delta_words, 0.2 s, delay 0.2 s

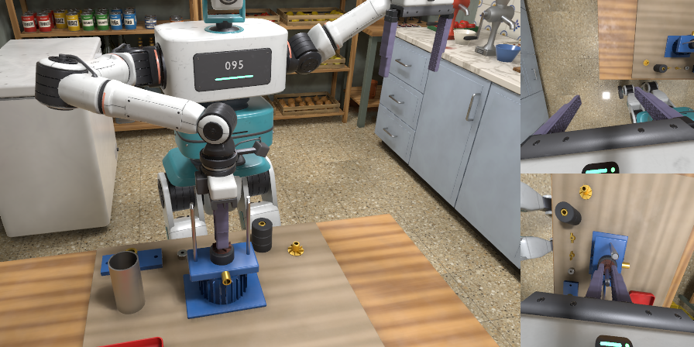R -69 570 707, 0 100 0, 22 0 -98, 17. L 348 285 979, 0 100 0, -93 0 -36, 128. Base. Camera 732, 1 50 86, 100 -2 0

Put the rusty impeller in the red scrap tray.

R up 61 tipaway 0 close 16
